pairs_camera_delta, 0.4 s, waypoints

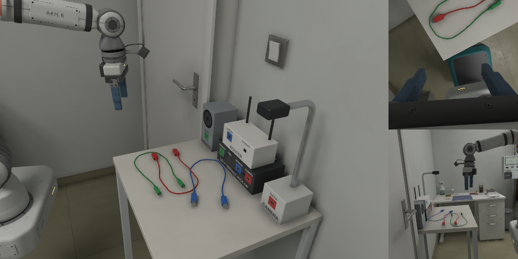R -224 -92 894, 2 87 48, 4 48 -87, 87. Camera 605, 4 -87 -48

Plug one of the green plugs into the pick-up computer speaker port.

position x=+59 y=+64 z=-1 rotation rx=-2.3 ry=+25.2 rz=+2.7 grip=-52
